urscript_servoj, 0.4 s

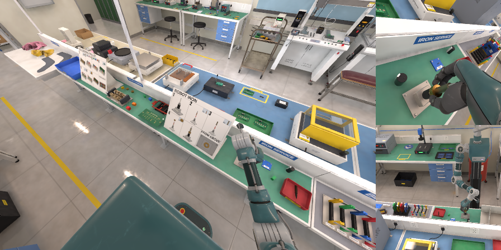R joints 23 9 -40 90 -16 -105 90, 525 -84 94, 0 1 -100, 52 -85 -1, 21, tips 16 28 124, 24 63 125, 6 65 125, -10 43 56, -22 42 51. Torso joints 893. Base. Camera 116 40 756, 49 33 -80, 56 -83 0
servoj([0.4077, 0.1513, -0.6924, 1.5735, -0.2806, -1.8320, 1.5683])
rq_move(200)
set_thumb([0.016, 0.028, 0.124])
set_index([0.024, 0.063, 0.125])
set_middle([0.006, 0.065, 0.125])
set_ring([-0.010, 0.043, 0.056])
set_little([-0.022, 0.042, 0.051])
set_torso([0.893])
set_base([0.000, 0.000, 0.0000])

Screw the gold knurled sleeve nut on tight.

servoj([0.3792, 0.3099, -0.7516, 1.7126, -0.1390, -1.6105, 1.2986])
rq_move(188)
set_thumb([0.016, 0.025, 0.124])
set_index([0.024, 0.066, 0.125])
set_middle([0.006, 0.068, 0.125])
set_ring([-0.011, 0.043, 0.056])
set_little([-0.021, 0.041, 0.052])
set_base([0.000, 0.000, -0.0002])
